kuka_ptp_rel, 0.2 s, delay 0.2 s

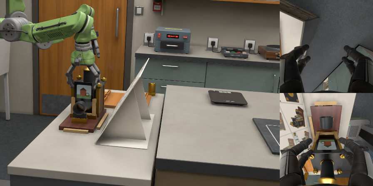R joints 15 4 75 27 138 137 -63, 554 -277 170, 0 17 -99, -100 1 0, 71, tips 18 -46 147, 18 42 147, -18 49 147, -18 -47 147. L joints 39 -1 41 87 71 -157 -37, 439 467 172, 18 8 -98, -38 92 0, 93, tips 18 54 147, 18 -54 146, -18 -54 147, -18 54 147. Torso joints 772. Base. Camera 905 -1797 543, -8 97 -25, 99 9 6

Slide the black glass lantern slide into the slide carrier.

R: PTP_REL {A1 -0.01, A2 -0.13, A3 -2.36, A4 1.12, A5 1.58, A6 -2.41, A7 1.40}
R: GRIP(70.9)
L: GRIP(93.0)
